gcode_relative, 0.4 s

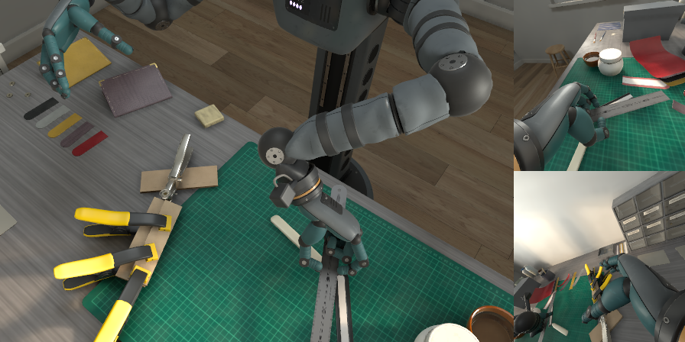R 515 -150 256, 11 91 -40, 99 -14 -5, 96, tips 15 -12 123, 21 106 124, 4 106 125, -13 107 122, -28 104 102. L 489 301 47, 43 22 -88, 46 -89 0, 12, tips 18 -28 107, 18 -66 108, 6 -45 63, -10 -43 56, -22 -42 51. Camera 803 397 721, -48 -37 -80, -61 79 0

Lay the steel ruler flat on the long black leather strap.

T2 G91 G1 X-0.4 Y30.3 Z-13.1 A0.1 B0.5 C1.2 S0.0
